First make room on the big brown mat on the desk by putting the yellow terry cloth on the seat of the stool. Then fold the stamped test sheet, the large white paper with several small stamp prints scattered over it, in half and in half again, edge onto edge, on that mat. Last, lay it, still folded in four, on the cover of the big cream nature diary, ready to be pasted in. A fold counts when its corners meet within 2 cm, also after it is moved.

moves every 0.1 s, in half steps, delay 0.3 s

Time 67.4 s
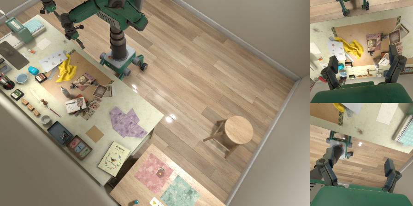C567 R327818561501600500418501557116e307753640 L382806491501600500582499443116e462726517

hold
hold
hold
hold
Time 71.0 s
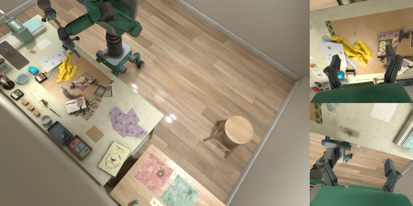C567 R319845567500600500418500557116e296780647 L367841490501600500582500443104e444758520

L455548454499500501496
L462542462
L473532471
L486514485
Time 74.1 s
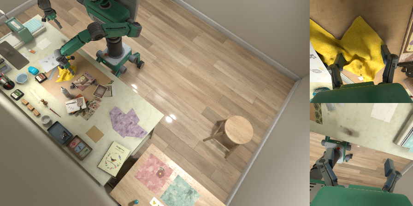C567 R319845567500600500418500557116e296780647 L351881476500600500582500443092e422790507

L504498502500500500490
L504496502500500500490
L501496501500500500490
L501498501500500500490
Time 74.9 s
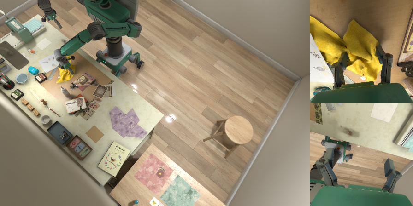C567 R319845567500600500418500557116e296780647 L351881476500600500582500443072e422790507

L503498500500500500490
L504498502500502500490
L503498503500502500490
L501498501500500500490
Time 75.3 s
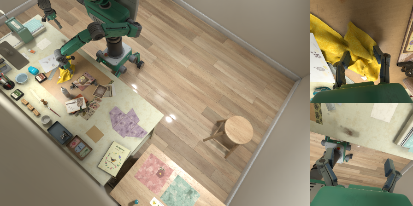C567 R319845567500600500418500557116e296780647 L351881475500600500582500443056e422790507

L503498500500498500490
L503498500500500500490
L503498500500500500490
L503498500500500500490
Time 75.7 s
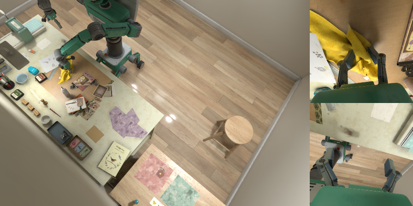C567 R319845567500600500418500557116e296780647 L351881476500600500582500442036e422790507

L503498500500500500490
L503498500500500500492
L503498500500500500494
L503498500501500501495
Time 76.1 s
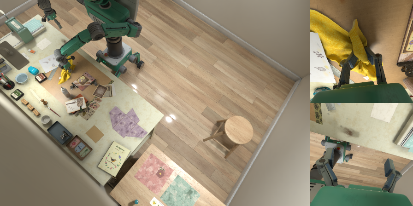C567 R319845567500600500418500557116e296780647 L351881476500600500582499442017e422790507

L501498501501500501495
L504498502499500501495
hold
L501498501500500500500
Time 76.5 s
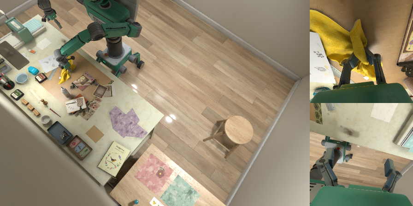C567 R319845567500600500418500557116e296780647 L351881475500600500582500442010e422790507

hold
L503498500
hold
hold
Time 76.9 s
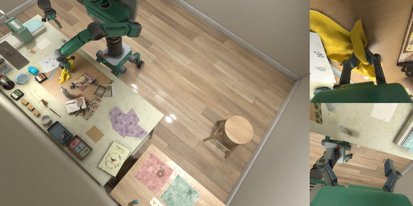C567 R319845567500600500418500557116e296780647 L351881476500600500582500442010e422790507

hold
L516490494e510498488
L530482486
L545472478
L553466475
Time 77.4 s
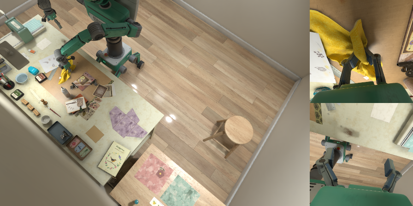C567 R319845567500600500418500557116e296780647 L351881475500600500582500442010e422790507

L553458475
L549448479
L543430488
L538412497
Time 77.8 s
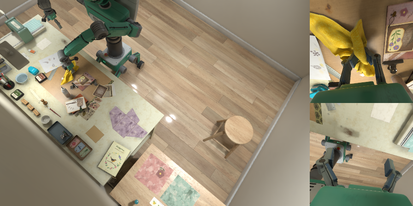C567 R319845567500600500418500557116e296780647 L361875470500600500582500442010e429783504

L534402501
L532400503
L544408498
L560418494
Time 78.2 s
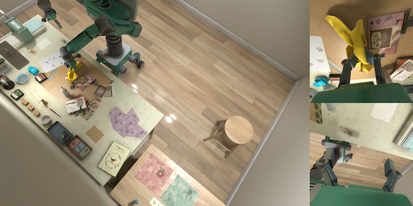C567 R319845567500600500418500557116e296780647 L370859468500600500582500442010e438773505

L576436488
L587454482e568468494
L596472477e573474490
L600484473e571480492
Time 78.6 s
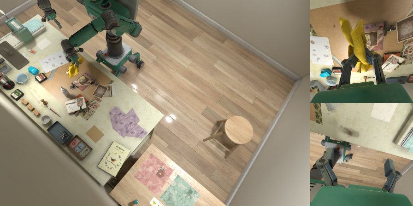C567 R319845567500600500418500557116e295780647 L380840467500600500582500442010e449762508

L599488474e570484493
L599488474
L599488474
L599490474
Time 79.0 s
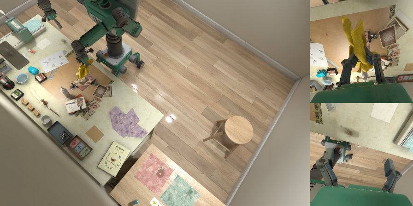C567 R319845567500600500418500557116e295780647 L401835462500600500582500442010e466755508

L599490474
L599488474
L599488474
L600490476e569506499
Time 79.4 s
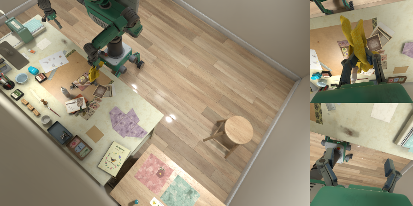C567 R319845567500600500418500557116e295780647 L422833456500600500582500442010e483752508

L600490473e569510499
L597490476e562510503
L582490479e549510503
L562490484
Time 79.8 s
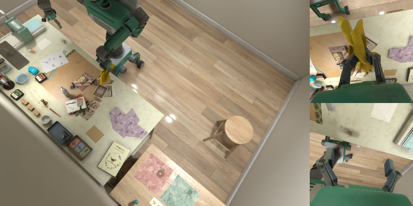C567 R319845567500600500418500557116e295780647 L444831451500600500582500442010e499752509

L533494491
L510496499
hold
hold
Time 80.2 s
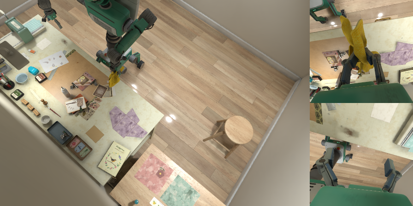C567 R319845567500600500418500557116e295781647 L460830446500600500582500442010e512754510

hold
hold
hold
L497496503
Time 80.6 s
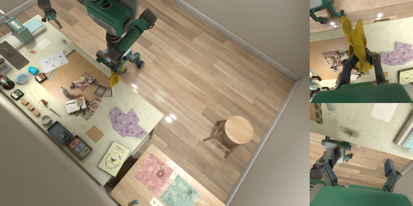C567 R319845567500600500418500557116e295780647 L460830446500600500582500442010e512754510

hold
hold
L501498501
hold
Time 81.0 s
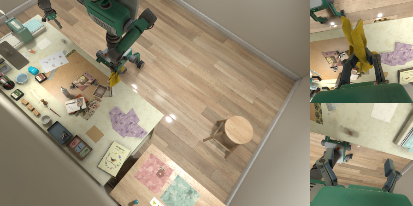C567 R319845567500600500418500557116e295780647 L460830446500600500582500442010e512754510

B500502501
B499509504
B499521508
B498533513
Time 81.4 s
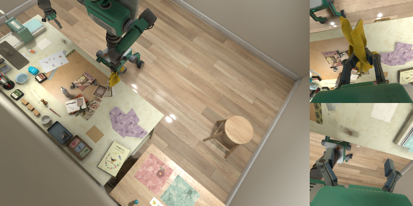C567 R319845567500600500418500557116e295780647 L460830446500600500582500442010e512754510

B497543517
B496551521
B495558524
B494562526
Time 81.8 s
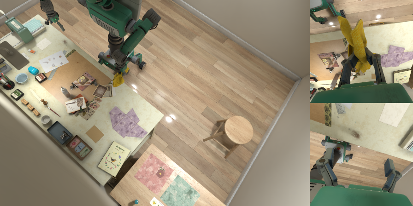C567 R328846558501600500416501555116e301780639 L472829442501600500583499445010e521754507

B494564527
B494563527
B495562526
B495559525
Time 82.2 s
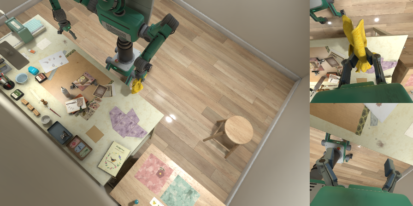C567 R355845537500600500412500548116e321779617 L508830432500600500587500451010e550754501

B496553523
B496546520
L496494505 B497537516
B498526511
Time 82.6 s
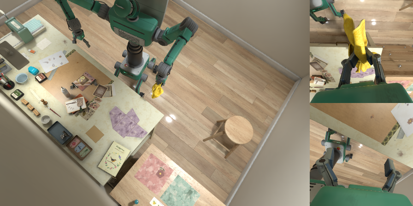C567 R384845518500600500409500541116e343780596 L545830425500600500591500458010e581754498

B499515506
B500506503
B504508504
B508517508
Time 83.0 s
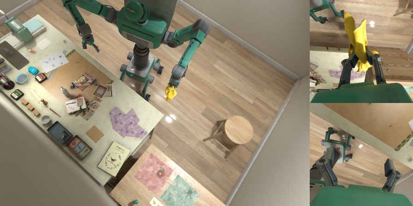C567 R401845508499600500407499537116e358781583 L565830423499600500592501462010e600754497

B512529513
B516540517
B520549521
B523553524
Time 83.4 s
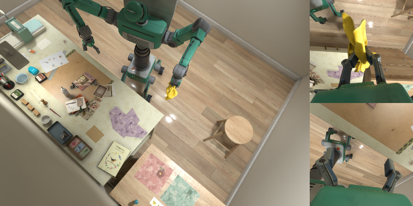C567 R403846504501600500407501536116e361781578 L569829421501600499593499464010e604753496

B524556526
L499496503500498500500 B525558528
B525558528
B524557527
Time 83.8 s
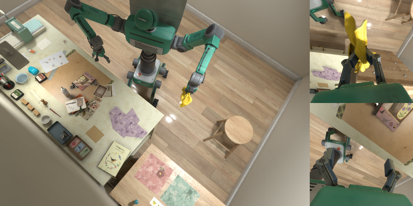C567 R427845480500600500404500529116e378779552 L598830409500600500595500470010e626755487

B522554526
B521549524
B518542520
B514534516
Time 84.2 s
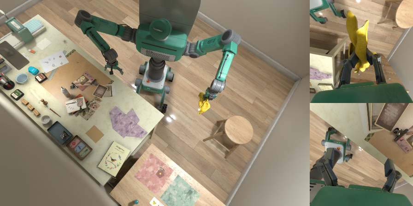C567 R454845455500600500402500521116e399780523 L631830398500600500598500479010e651754478

B510524511
B506514507
B503506503
B505507504
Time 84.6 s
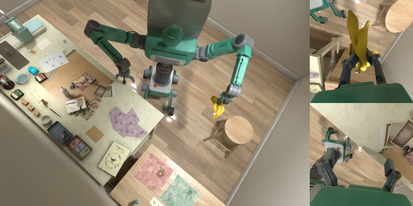C567 R475845439499600500401499515116e416781503 L655830392499600500599501484010e671754473

B510516508
B516527512
B521538517
B525546521
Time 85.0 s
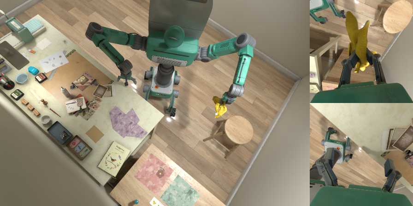C567 R478845435501600500401501514116e420781498 L658829392501600500599499486009e675753472

B528550523
B530553525
B532554527
B532555528
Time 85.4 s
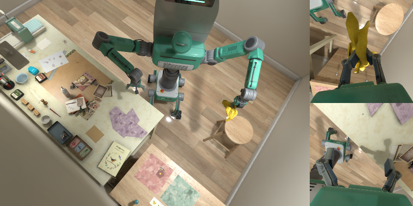C567 R499845418500600500400500508116e437780479 L681830385500600500600500491009e693754467

B531554527
B529551525
B527546523
B523540519
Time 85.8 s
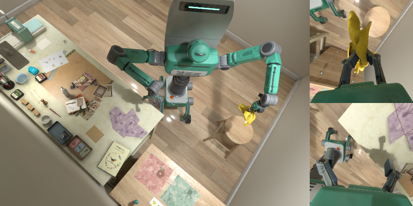C567 R530845396500600500400500500116e462780452 L715830378500600500600500499009e718754461

B518532515
B513523511
B508513507
hold
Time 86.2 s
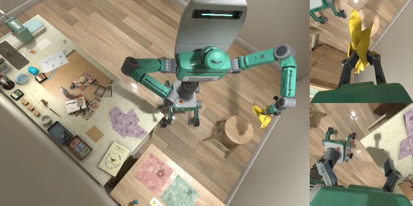C567 R557845381499600500400500494116e485780431 L742830374499600500600501506009e740754457

hold
hold
hold
hold
